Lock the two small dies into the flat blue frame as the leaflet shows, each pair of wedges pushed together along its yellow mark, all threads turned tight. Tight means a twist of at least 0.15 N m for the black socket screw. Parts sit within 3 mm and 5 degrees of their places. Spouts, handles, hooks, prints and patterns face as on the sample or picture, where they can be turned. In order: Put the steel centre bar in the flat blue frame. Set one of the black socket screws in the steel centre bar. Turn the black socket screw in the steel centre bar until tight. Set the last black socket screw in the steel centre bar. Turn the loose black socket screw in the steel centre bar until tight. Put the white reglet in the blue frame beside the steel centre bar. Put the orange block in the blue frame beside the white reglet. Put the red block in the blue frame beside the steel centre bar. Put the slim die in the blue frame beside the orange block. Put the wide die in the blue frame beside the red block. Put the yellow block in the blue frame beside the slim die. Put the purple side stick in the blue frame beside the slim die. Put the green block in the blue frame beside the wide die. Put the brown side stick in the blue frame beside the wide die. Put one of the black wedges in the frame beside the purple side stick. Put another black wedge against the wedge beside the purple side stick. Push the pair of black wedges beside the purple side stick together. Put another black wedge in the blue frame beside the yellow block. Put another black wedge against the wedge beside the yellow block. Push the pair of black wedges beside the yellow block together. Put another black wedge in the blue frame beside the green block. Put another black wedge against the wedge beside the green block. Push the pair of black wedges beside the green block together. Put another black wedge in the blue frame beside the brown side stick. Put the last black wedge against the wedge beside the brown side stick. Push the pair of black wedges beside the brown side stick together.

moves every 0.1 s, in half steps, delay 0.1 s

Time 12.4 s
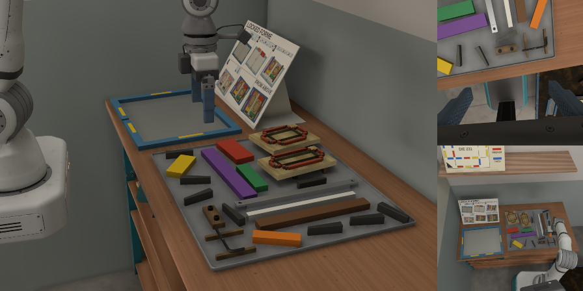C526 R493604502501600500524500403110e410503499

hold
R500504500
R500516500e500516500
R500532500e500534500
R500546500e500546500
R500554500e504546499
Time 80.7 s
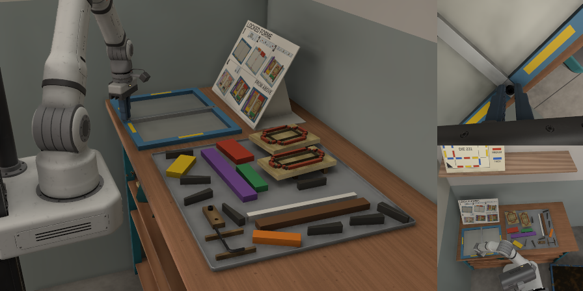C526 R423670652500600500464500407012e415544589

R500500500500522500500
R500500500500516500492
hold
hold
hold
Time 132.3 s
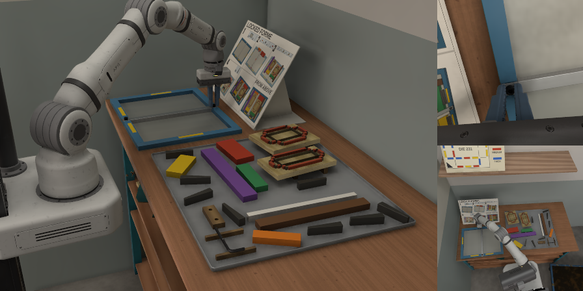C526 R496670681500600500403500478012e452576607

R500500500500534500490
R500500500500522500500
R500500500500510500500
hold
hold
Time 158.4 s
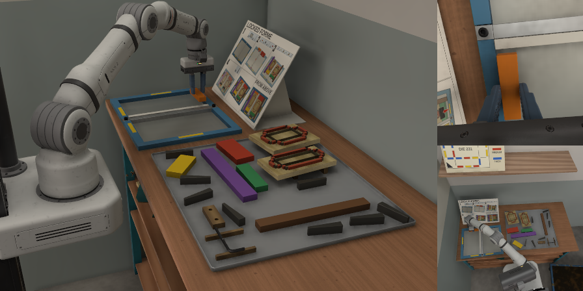C526 R481666697500600501407500463026e445582615

R500526500
R502522499
R504518499
R509508496
R511504495
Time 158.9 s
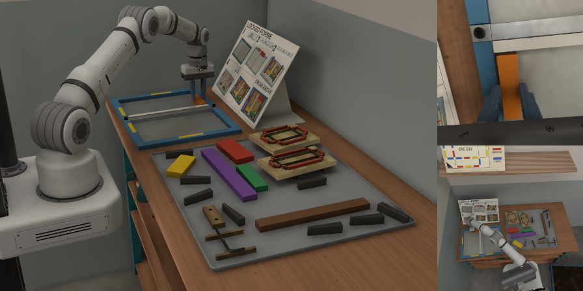C526 R482671697500600501407500463026e445585616

hold
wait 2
R502500499499500498540
R502500499499500498540
R502500499500500500540
R502500499500500500540
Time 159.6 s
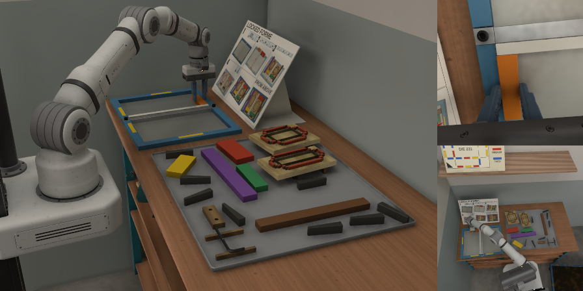C526 R483671697500600501407501463026e446584616

R502500499500500500540
R500500500499500498538
hold
R498500501500500500500
R500500500
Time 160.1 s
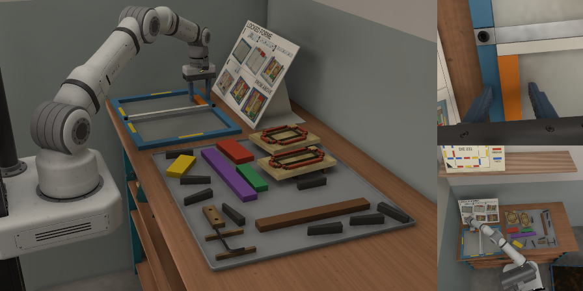C526 R483671697501600500407501463061e446585616

hold
hold
R497496500
R497482500
R498456501
R504440482
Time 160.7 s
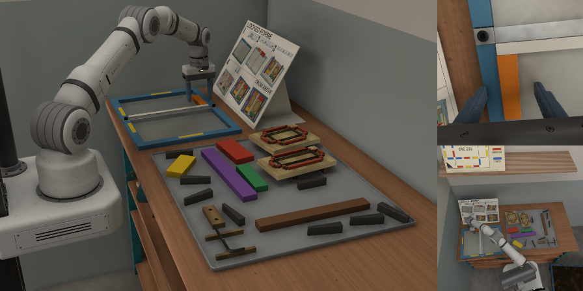C526 R483669697500600500407500463068e445583615

R515438448500498500500
R525452414
R531472395500498500500
R531488388498498501500
R533494384498496501500
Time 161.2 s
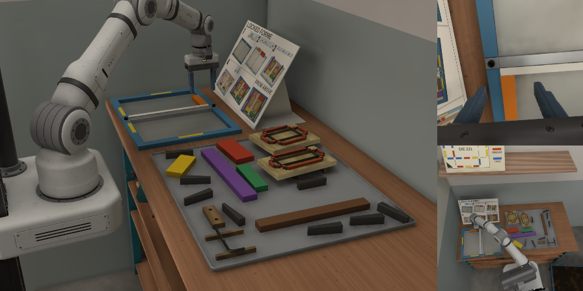C526 R488658679501600501408501462068e446564601

R533494384
R533496384
R534496385500498500500
R534496385500496500500
R534496385
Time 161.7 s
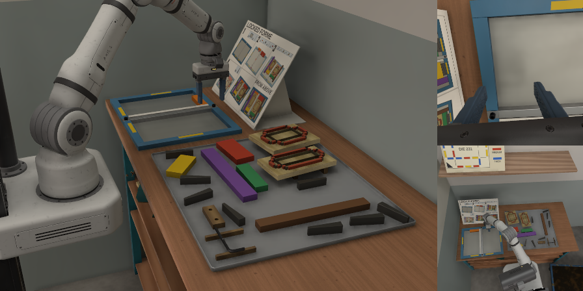C526 R495657653500600501408500460068e447552588

R532494386497498500500
R533494384497498500500
R533496384498496501500
R533496384
R532496386
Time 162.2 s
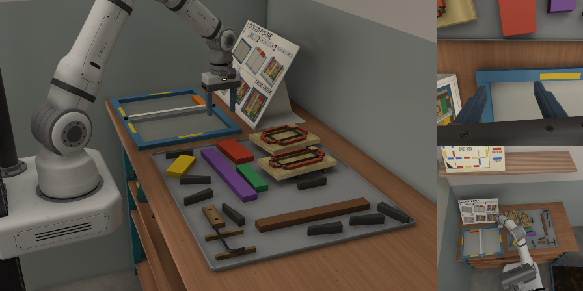C526 R503656624500600500409500458068e448544572

R532498386499498498500
R532504389
R527516407500498500500
R518528438498498501500
R510528469
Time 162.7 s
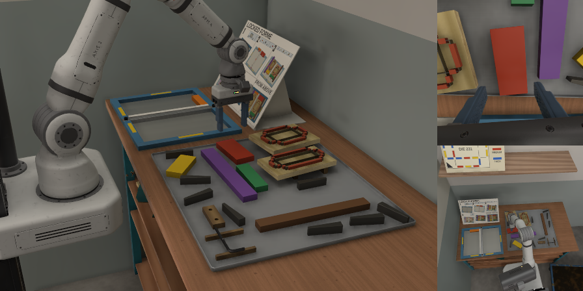C526 R512657595500600501410500456068e451540558

hold
R500502497
hold
hold
R500516503500498500500
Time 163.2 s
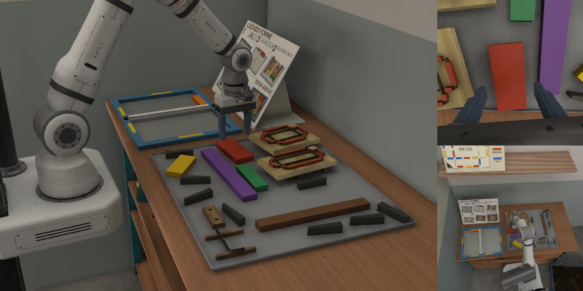C526 R513660592500600500411500455068e452540558

R500534503
R500542503
R501538502
R500530503
R498526501
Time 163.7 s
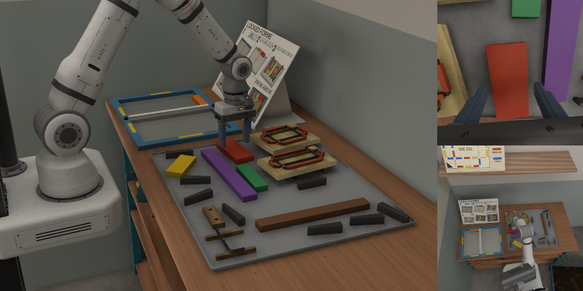C526 R513667593500600500411500455068e456543561

R500514500
hold
R500500500
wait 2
R500500500500500500485
hold
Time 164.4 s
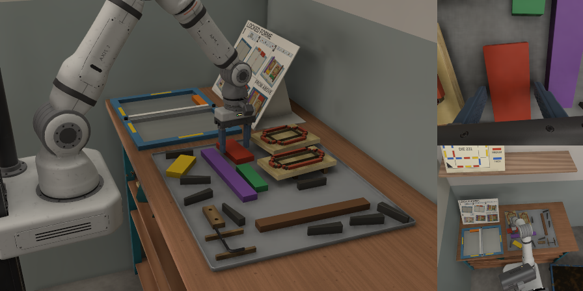C526 R513671593500600500411500455068e457545562

hold
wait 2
R500500500500500500493
R500488500
R500466500500500500504
R500440503
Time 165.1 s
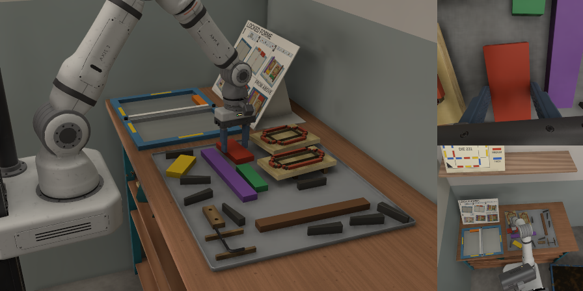C526 R513670593500600500411500455057e456544561

R499416506500502500500
R491420529
R479446564500504500500
R470474592
R468488604500504500500
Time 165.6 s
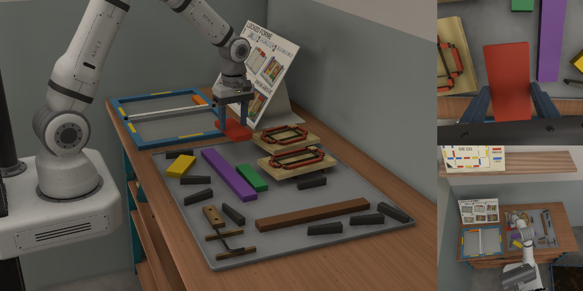C526 R510654602500600500410500456057e448540562

R468492604
R468492604500504500500
R467492606500504500500
R466492605
R468492604502504499500
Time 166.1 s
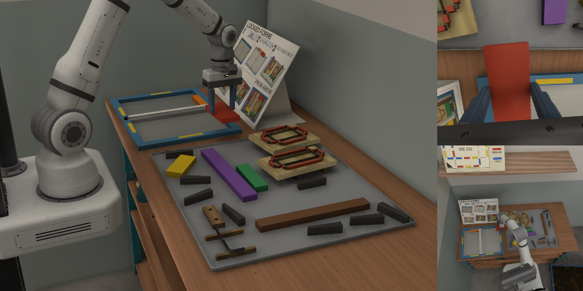C526 R502652628500600499409500459057e446544574

R468492604
R468496601501504502500
R469502598
R476512581500504500500
R484524553
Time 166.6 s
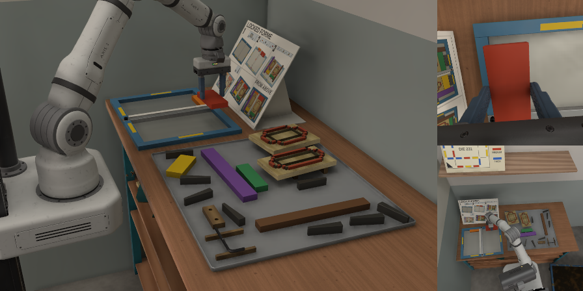C526 R495651651500600499408499462057e446550585

R491524526502502499500
hold
R498502501
hold
hold
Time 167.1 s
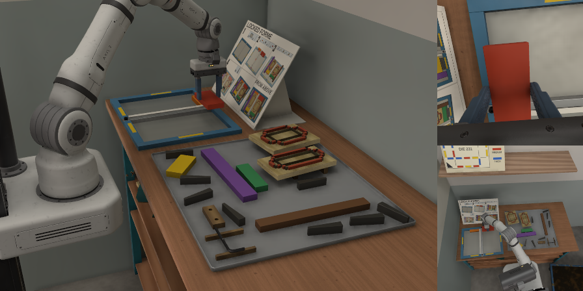C526 R492655659500600500407500463057e446554590

R502522499
R503546498
R503558498
R502552499
R499540498
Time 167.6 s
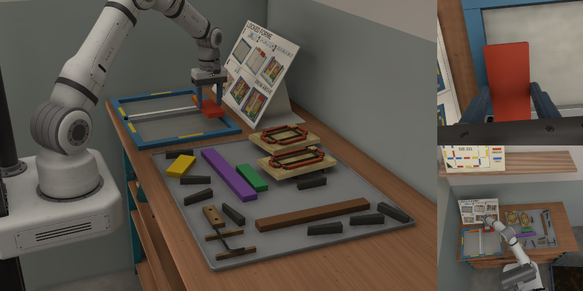C526 R493665658500600500407500463057e448557593

R499532498
R501522502
R502516503
R504510509
R504506512
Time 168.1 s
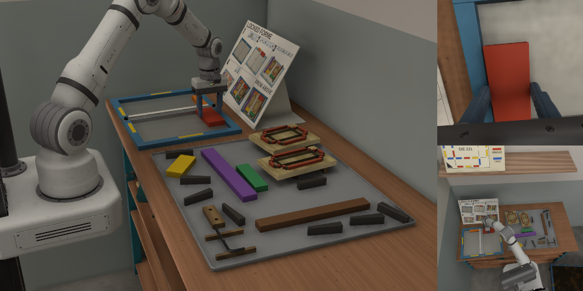C526 R493671659500600500407500463057e450560595

R503500508
hold
hold
R503500500500500500510
R503500500500500500504
hold
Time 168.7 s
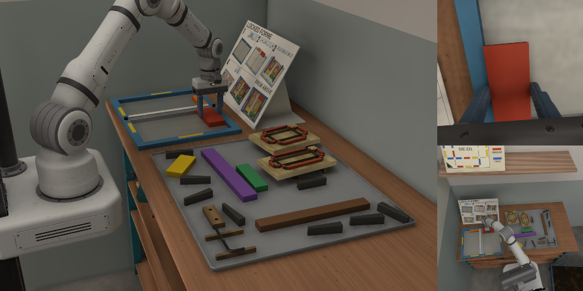C526 R493671660500600499407499463058e450561596

R499498498
R498494497
R499486498
R499478498
R500466500
